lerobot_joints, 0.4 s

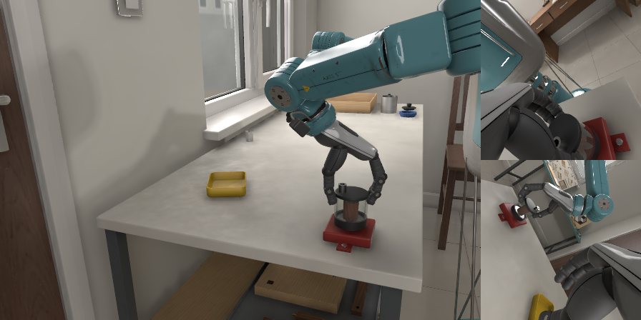R joints 68 58 -61 118 71 -44 -23, 528 -155 156, 41 8 -91, 28 94 21, 44, tips 15 17 124, 21 77 125, 4 77 125. L joints 97 17 -104 68 120 -98 -130, 472 127 74, 1 0 -100, 100 3 1, 49, tips 15 -14 124, 21 -78 125, 4 -78 125. Torso joints 229. Base. Camera 659 758 350, 1 -95 -30, -100 1 -4
{"right_j1.pos": 67.8, "right_j2.pos": 58.3, "right_j3.pos": -61.3, "right_j4.pos": 118.1, "right_j5.pos": 71.3, "right_j6.pos": -43.9, "right_j7.pos": -22.9, "right_grip.pos": 46, "right_thumb_x.pos": 15.3, "right_thumb_y.pos": 17.1, "right_thumb_z.pos": 124.3, "right_index_x.pos": 21.1, "right_index_y.pos": 76.6, "right_index_z.pos": 125.5, "right_middle_x.pos": 4.1, "right_middle_y.pos": 76.6, "right_middle_z.pos": 125.2, "left_j1.pos": 96.5, "left_j2.pos": 17.5, "left_j3.pos": -103.8, "left_j4.pos": 67.9, "left_j5.pos": 120.0, "left_j6.pos": -97.5, "left_j7.pos": -129.7, "left_grip.pos": 51, "left_thumb_x.pos": 14.9, "left_thumb_y.pos": -13.9, "left_thumb_z.pos": 124.2, "left_index_x.pos": 21.4, "left_index_y.pos": -78.5, "left_index_z.pos": 125.2, "left_middle_x.pos": 3.7, "left_middle_y.pos": -77.9, "left_middle_z.pos": 125.0, "t1.pos": 229.3, "forward.pos": 0.0, "left.pos": 0.0, "turn_left.pos": 0.0}

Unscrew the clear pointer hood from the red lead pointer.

{"right_j1.pos": 67.8, "right_j2.pos": 58.2, "right_j3.pos": -61.3, "right_j4.pos": 118.0, "right_j5.pos": 71.3, "right_j6.pos": -43.9, "right_j7.pos": -22.9, "right_grip.pos": 46, "right_thumb_x.pos": 15.5, "right_thumb_y.pos": 16.8, "right_thumb_z.pos": 124.3, "right_index_x.pos": 21.1, "right_index_y.pos": 76.8, "right_index_z.pos": 125.5, "right_middle_x.pos": 4.1, "right_middle_y.pos": 76.0, "right_middle_z.pos": 125.2, "left_j1.pos": 96.0, "left_j2.pos": 33.1, "left_j3.pos": -102.0, "left_j4.pos": 81.8, "left_j5.pos": 126.0, "left_j6.pos": -72.3, "left_j7.pos": -92.4, "left_grip.pos": 35, "left_thumb_x.pos": 16.9, "left_thumb_y.pos": -41.8, "left_thumb_z.pos": 118.1, "left_index_x.pos": 20.6, "left_index_y.pos": -58.6, "left_index_z.pos": 121.2, "left_middle_x.pos": 4.6, "left_middle_y.pos": -66.0, "left_middle_z.pos": 122.1, "t1.pos": 229.4, "forward.pos": 0.0, "left.pos": 0.0, "turn_left.pos": 0.0}
